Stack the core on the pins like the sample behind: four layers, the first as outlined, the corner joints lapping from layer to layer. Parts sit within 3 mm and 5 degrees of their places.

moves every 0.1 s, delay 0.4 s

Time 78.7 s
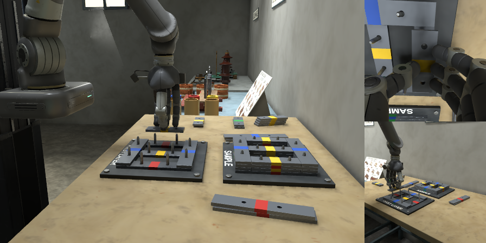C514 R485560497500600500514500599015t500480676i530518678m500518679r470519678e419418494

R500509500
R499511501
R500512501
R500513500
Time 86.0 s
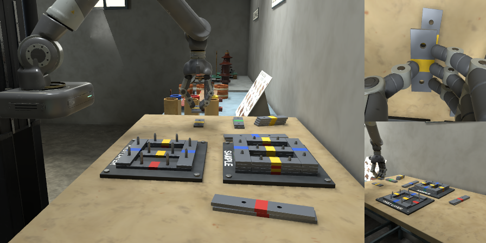C514 R513559567501600500600499503015t500478676i530517678m500517678r470517678e445431524

R481499441500474501500
R482499441500474500500
R482499441499474500500
R481499441499474501500
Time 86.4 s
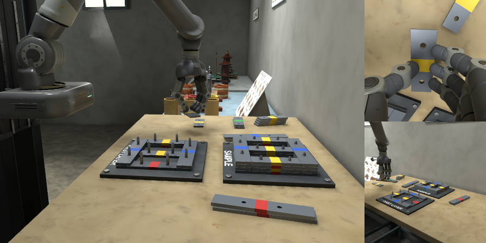C514 R505559542500600500591500541015t500478676i530517678m500517678r470517678e436424511

R481499441499474501500
R482499441499474500500e482495478
R482499442500474500500e483497479
R482499443500475501500
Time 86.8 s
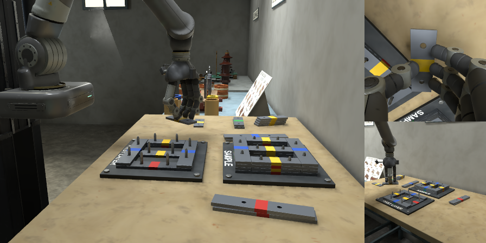C514 R496559515501600500568499573015t500478676i530517678m500517678r470517678e427420501

R484499448499477501500
R487499459499482500500
R490500470499487500500
R494502483499492500500
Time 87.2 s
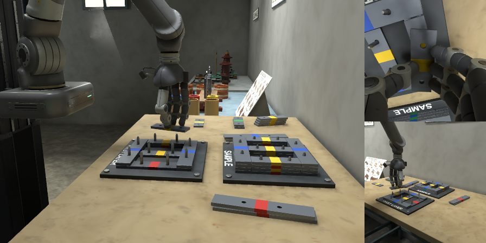C514 R488559490500600501534499594015t500478676i530517678m500517678r470517678e419418492

R498505493
R500503498499499501500
hold
hold
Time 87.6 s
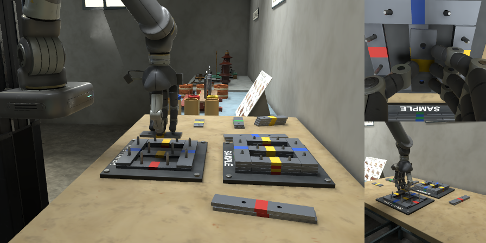C514 R483559476501600501514499599015t500478676i530517678m500517678r470517678e416418488

hold
R500501500
R500503500
R500505500
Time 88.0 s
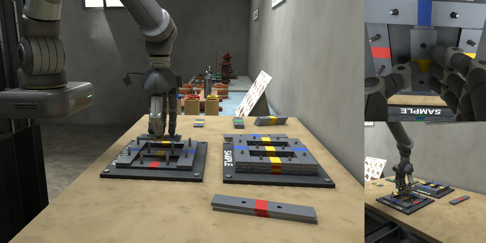C514 R483560475500600500513500599015t500478676i530517678m500517678r470517678e417419487

R500507500
R500509500
R500511499
R500512499
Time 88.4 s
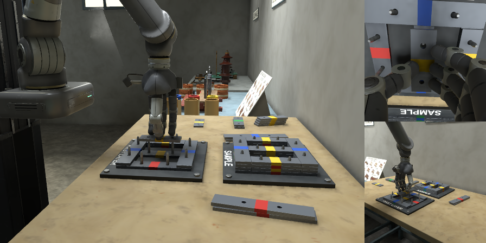C514 R483562475500600500513500599015t500478676i530517678m500517678r470517678e418419486

R500513500
R500510501
R500507500
R500504500
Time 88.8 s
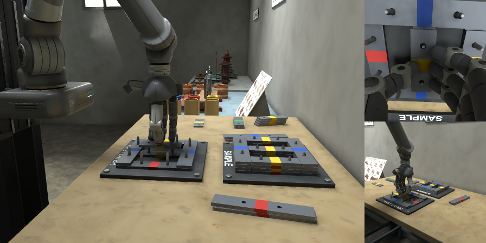C514 R483567475500600500513500599015t500478676i530517678m500517678r470517678e421421484

R499503500
hold
R500501500500500500500
hold
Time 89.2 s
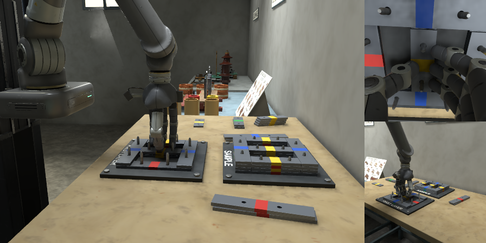C514 R483571475500600500513500599015t500478676i530517678m500517678r470517678e424423482

hold
R500502500t500521491i500490496m500489496r500490496
Rt500512496i500496498m500495498r500495498
R499501500t500502498i500502499m500502499r500502499
R499499500t500499500i500504500m500504500r500504500
R500494501t500498500i500504500m500504500r500504500
R500487501
R500479501r500501500
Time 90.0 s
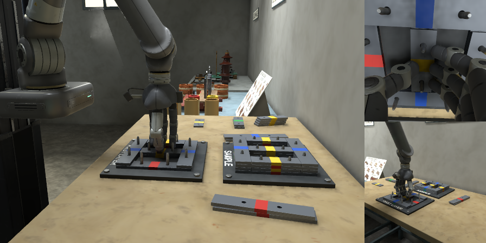C514 R483571475500600500513500599015t500478676i530517678m500517678r470517678e424423482

R501474502500501500500
R503480510500504500500
R506490519500509500500
R510497532501514500500
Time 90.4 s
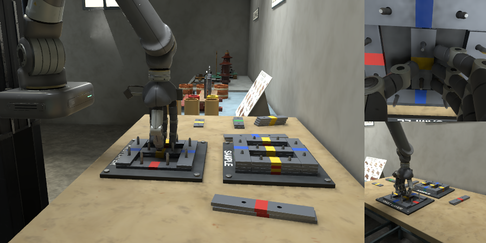C514 R483567475500600500513500599020t500477676i530521678m500521678r470521678e420421485

R513499542501518500500
R516500550500522500500
R518500556500524500500
R518500558500525500500
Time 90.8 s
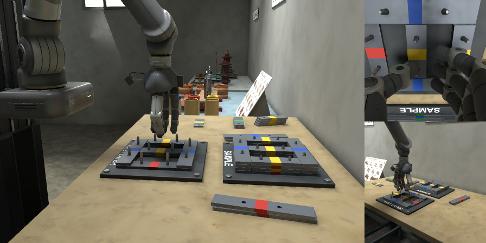C514 R485560481500600500523500597021t500477676i530521678m500521678r470521678e418419490

R518500558500526500500
R518500557501526500500
R518500557501526500500
R517500557501526500500
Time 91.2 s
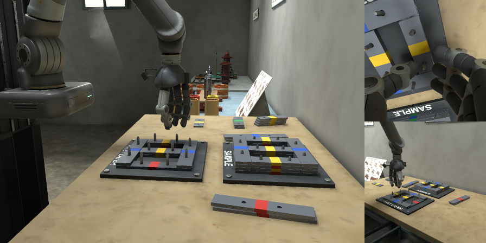C514 R493560504500600499554500584021t500477676i530521678m500521678r470521678e425420498

R518500558501525499500
R518500557500525499500
R518500557500525500500
R518500557501525499500
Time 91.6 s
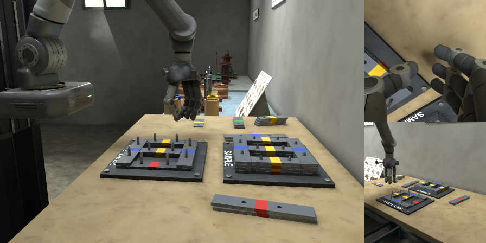C514 R501560530499600499583501556021t500477676i530521678m500521678r470521678e435423507

R517500555501525499500
R514501548500521499500
R512505539500517499500
R509513527501512499500e514515514
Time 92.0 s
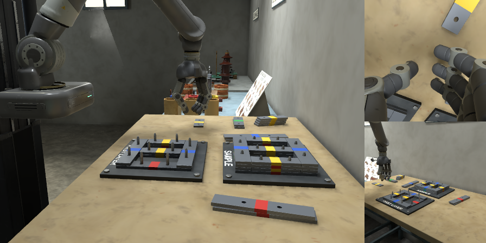C514 R510560555499600499598501521021t500477676i530521678m500521678r470521678e444429520

R505519516501507500500
R503518507501503500500
R500513502
R500506499
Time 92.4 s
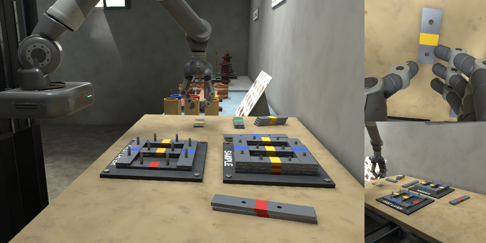C514 R516562575500600499600500490021t500477676i530521678m500521678r470521678e450437531

hold
R500500499
hold
R499500500
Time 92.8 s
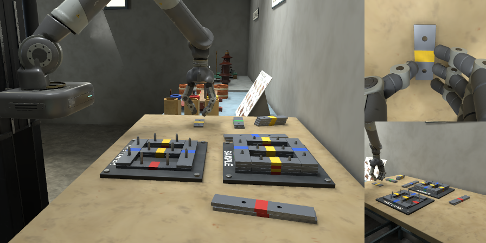C514 R517569578499600500599501486021t500477676i530521678m500521678r470521678e453440532

R500503502500499500500
R501506503500497500500
R501512503
R500517501500499499500
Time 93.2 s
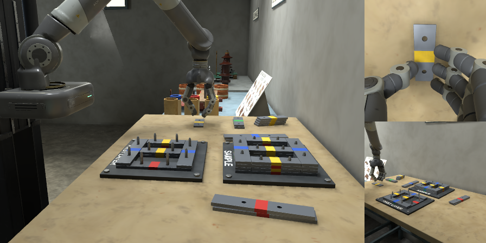C514 R517569578500600500599500486021t500477676i530521678m500521678r470521678e453440532

R500515500
R500509500
R500504500
hold
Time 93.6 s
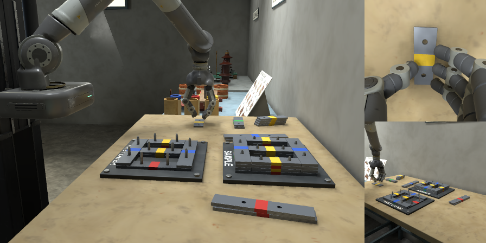C514 R517573579500600500599500489021t500477676i530521678m500521678r470521678e455442534

hold
Rt500505500i500495500m500495500r500495500
hold
Rm500494500
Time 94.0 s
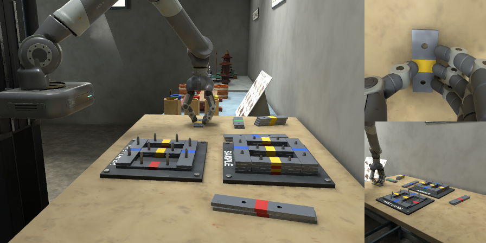C514 R517576579500600500599500489021t500477676i530521678m500521678r470521678e456443534

Rt500502500i500501500m500494500r500498500
Rt500504499i500498499m500497499r500498499
Rt500512496i500494498m500494498r500494498
Rt500519491i500490496m500490495r500490496
Rt500522490i500489496m500488495r500488496
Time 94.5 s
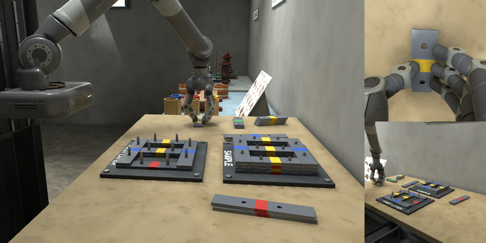C514 R517576579501600500599499489015t500479676i530518678m500518679r470518678e456443534

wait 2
R499496500
R499489499
R499474498500499500500
R498464495500498500500
R496464486500495500500
R494472476500492501500
R491483463500488501500
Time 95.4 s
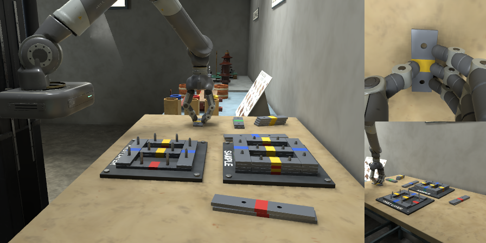C514 R517573579500600500599500489015t500479676i530518678m500518679r470518679e454441533

R487493453500484500500
R485497446500481500500
R484498442500480501500
R484499441500480501500
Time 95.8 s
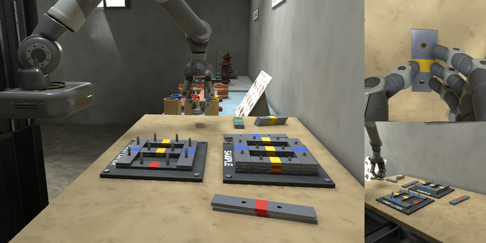C514 R515560571500600500600500499015t500479676i530518678m500518679r470518679e446432525

R484499442499480501500
R483499442499479500500
R483499442500479500500
R484499442500480501500
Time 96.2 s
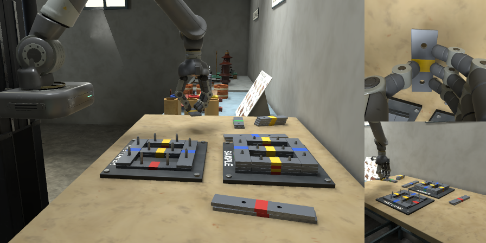C514 R508559547500600501596499528015t500479676i530518678m500518679r470518679e438425512

R484499441499480501500
R484499442499479501500
R483499442499479500500
R484499442499480500500
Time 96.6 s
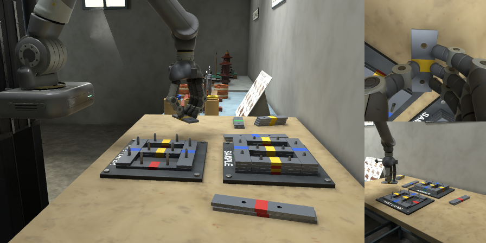C514 R500559521501600501582499557015t500479676i530518678m500518679r470518679e429421502

R484499442499480500500
R484499442500479501500
R484499442500479501500e490502478
R485499445499481500500e490502478
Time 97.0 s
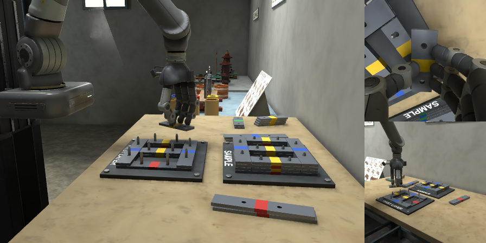C514 R492559495501600500560499580015t500479676i530518678m500518679r470518679e422419494

R486499450499483500500e492502482
R489499460499486500500
R492500471499489500500
R495503484499494500500
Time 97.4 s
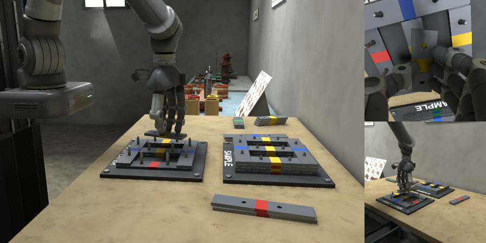C514 R485559469500600501532499595015t500479676i530518678m500518679r470518679e416419485

R498504493499498500500
R500503498
hold
hold
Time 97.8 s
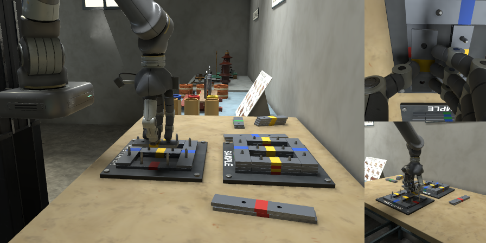C514 R480559453500600501513499599015t500479676i530518678m500518679r470518679e415421479

hold
R500500501
R500502501
R500505500
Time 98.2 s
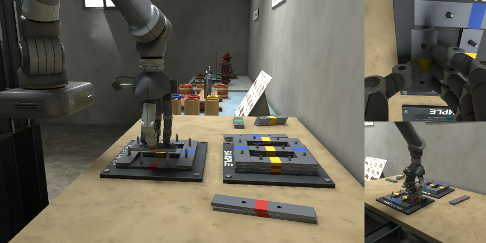C514 R480561452500600500512500599015t500479676i530518678m500518679r470518679e415421479

R500507500
R500509500
R500511500500499500500
R500513501
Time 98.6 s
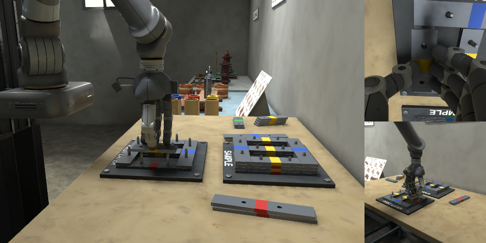C514 R480562453500600500513500599015t500479676i530518678m500518679r470518679e416421478

R500513501
R500511500
R499509500
hold
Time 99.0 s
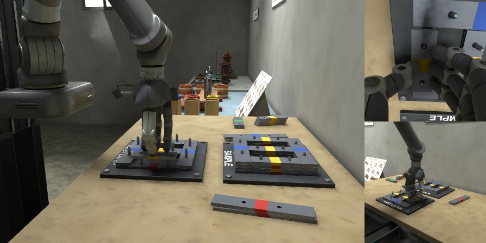C514 R480567453500600500512500599015t500479676i530518678m500518679r470518679e419424475

R500501500
R500501500
hold
R500502500r500489495
